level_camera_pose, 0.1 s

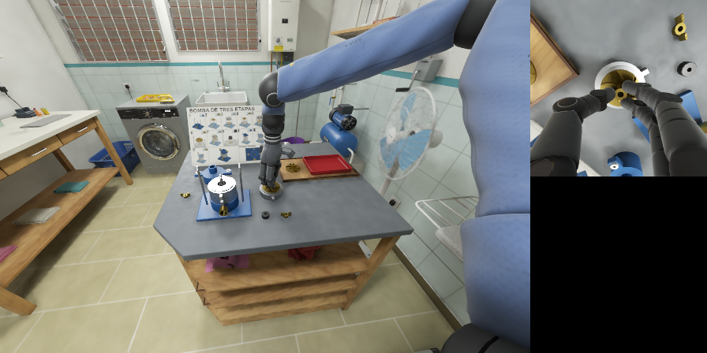R 25 445 587, 0 100 0, -47 0 -88, 9, tips 0 -17 176, 15 15 178, -15 14 178. Base. Head -12 36. Camera 507, 0 59 81, 100 0 0
R506611397500600500453500412009t500500500i500500500m500500500 B500500500 E500500

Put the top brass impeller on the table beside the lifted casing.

R507612397500600501453500412000t500508497i500494498m500493498
